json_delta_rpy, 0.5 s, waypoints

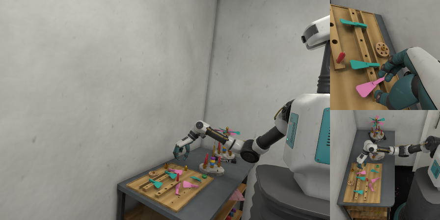R 523 -387 122, 0 2 -100, 85 52 1, 23, tips 15 28 124, 24 65 125, 6 66 125, -10 40 66, -21 39 59. Base. Camera 256 725 545, 34 -93 -12, -93 -35 9

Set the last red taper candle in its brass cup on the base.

{"arm": {"position": {"x": -17.4, "y": 101.5, "z": -36.2}, "rotation": {"roll": -0.8, "pitch": -0.3, "yaw": -2.0}, "thumb": {"thumb_x": 0.1, "thumb_y": 0.0, "thumb_z": 0.0}, "index": {"index_x": -0.1, "index_y": -0.8, "index_z": -0.2}, "middle": {"middle_x": 0.0, "middle_y": -0.6, "middle_z": 0.0}, "ring": {"ring_x": -0.1, "ring_y": -0.1, "ring_z": 0.0}, "little": {"little_x": 0.4, "little_y": 0.1, "little_z": 0.0}}, "base": {"forward": -0.1, "left": 0.0, "turn_left": 0.0}}
